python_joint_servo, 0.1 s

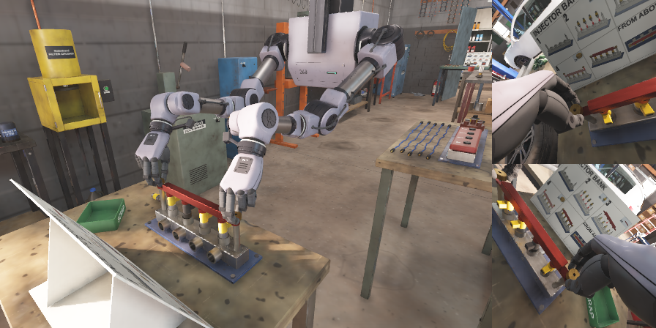R joints 53 -10 50 6 -69 -21, 731 -128 145, 0 0 -100, 90 44 0, 18, tips 14 30 124, 22 62 125, 5 64 125, -12 41 57, -27 38 53. L joints 48 -14 54 -25 -69 27, 720 168 145, 0 0 -100, -96 -30 0, 18, tips 16 -30 124, 22 -63 125, 5 -62 125, -12 -41 57, -27 -38 53. Torso joints 527. Base. Camera 1101 565 495, -67 -63 -38, -68 74 -3
right.servo_j([0.928, -0.171, 0.875, 0.113, -1.200, -0.363])
right.gripper.move(0.018)
right.move_thumb(0.014, 0.030, 0.124)
right.move_index(0.022, 0.062, 0.125)
right.move_middle(0.005, 0.064, 0.125)
right.move_ring(-0.012, 0.041, 0.057)
right.move_little(-0.027, 0.038, 0.053)
left.servo_j([0.830, -0.241, 0.946, -0.444, -1.202, 0.468])
left.gripper.move(0.018)
left.move_thumb(0.016, -0.030, 0.124)
left.move_index(0.022, -0.063, 0.125)
left.move_middle(0.005, -0.062, 0.125)
left.move_ring(-0.012, -0.041, 0.057)
left.move_little(-0.027, -0.038, 0.053)
torso.move(0.527)
base.move(0.000, 0.000, 0.000)

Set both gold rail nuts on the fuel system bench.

right.servo_j([0.932, -0.170, 0.907, 0.113, -1.236, -0.358])
right.gripper.move(0.003)
right.move_thumb(0.015, 0.047, 0.119)
right.move_index(0.021, 0.055, 0.123)
right.move_middle(0.005, 0.055, 0.121)
right.move_ring(-0.011, 0.041, 0.057)
right.move_little(-0.027, 0.039, 0.051)
left.servo_j([0.838, -0.243, 0.979, -0.434, -1.238, 0.443])
left.gripper.move(0.003)
left.move_thumb(0.018, -0.046, 0.119)
left.move_index(0.021, -0.055, 0.122)
left.move_middle(0.005, -0.053, 0.121)
left.move_ring(-0.012, -0.042, 0.056)
left.move_little(-0.027, -0.039, 0.051)
